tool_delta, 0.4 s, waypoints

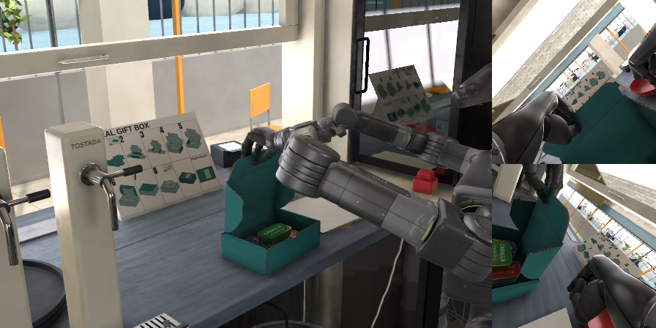R 126 551 1640, -29 96 0, -96 -29 -1, 0, tips 21 44 80, 18 46 124, 6 43 74, -10 40 66, -22 39 60. L 15 463 1465, -43 81 39, 46 57 -68, 0, tips 15 -40 124, 21 -52 126, 3 -50 124, -12 -48 121, -27 -49 110. Base. Camera 729, -1 31 95, 100 2 0

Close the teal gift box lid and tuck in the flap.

R508541528501511467500t500501500i499502500m500500500r500500500l500500500 L503517501537493500500t501467483i498527486m502509495r501503498l500499500 B500500500
